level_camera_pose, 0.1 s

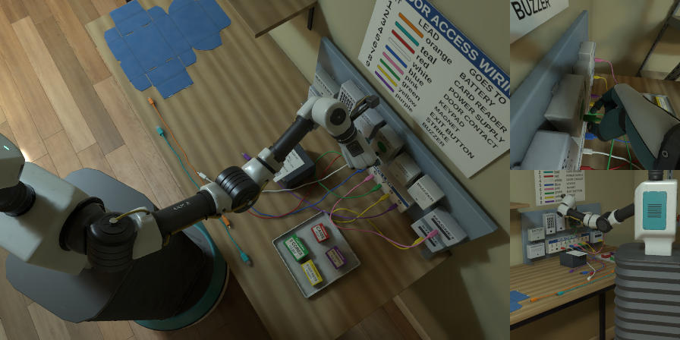R 290 1020 430, 47 85 24, 35 7 -94, 7, tips 13 32 124, 18 62 126, 6 46 62, -10 43 55, -22 42 50. Base. Camera 1216, -4 93 36, 100 5 0
R573755357547585524535507406007t500500500i500500500m500500500r500500500l500500500 B500500500

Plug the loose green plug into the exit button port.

R573755358547585524535507407008t500499500i499501500m500499503r500499503l500499502
